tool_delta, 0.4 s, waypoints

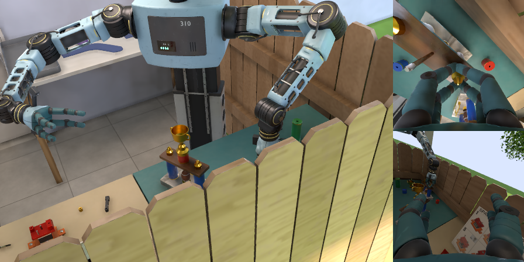R -422 647 875, 93 7 -37, -32 -35 -88, 112, tips 19 -66 131, 19 66 131, -19 66 131, -19 -66 131. L 160 880 895, 0 100 0, -40 0 -92, 0, tips 19 1 128, 19 -7 132, -19 -3 130, -19 5 131. Base. Camera 1035, -5 62 78, 100 8 0

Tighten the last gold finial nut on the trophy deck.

R500500500500500500500 L501500500500499537501t500477484i500542463m500539466r500460465 B500500500
